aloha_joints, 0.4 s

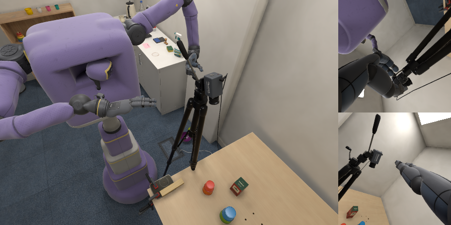R joints 76 25 -78 109 -140 32 -139, 453 92 775, 29 54 -79, 38 69 62, 26, tips 52 88 63, 26 130 85, 7 130 85. L joints 5 117 -85 110 55 85 -80, 241 515 690, 100 1 -1, -1 100 3, 35, tips 17 -15 105, 26 -66 107, 7 -66 107. Torso joints 743. Camera 892 -25 1299, -57 32 -75, 49 87 0
[0.086, 2.037, -1.479, 1.919, 0.953, 1.479, -1.394, 0.43, 0.017, -0.015, 0.105, 0.026, -0.066, 0.107, 0.007, -0.066, 0.107, 1.332, 0.431, -1.368, 1.897, -2.450, 0.551, -2.419, 0.31, 0.052, 0.088, 0.063, 0.026, 0.130, 0.085, 0.007, 0.130, 0.085, 0.743]

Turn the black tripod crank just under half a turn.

[0.086, 2.027, -1.488, 1.898, 0.951, 1.492, -1.390, 0.42, 0.016, -0.014, 0.105, 0.026, -0.066, 0.107, 0.007, -0.065, 0.107, 1.332, 0.431, -1.368, 1.897, -2.450, 0.551, -2.419, 0.31, 0.052, 0.089, 0.063, 0.026, 0.130, 0.085, 0.007, 0.129, 0.084, 0.743]
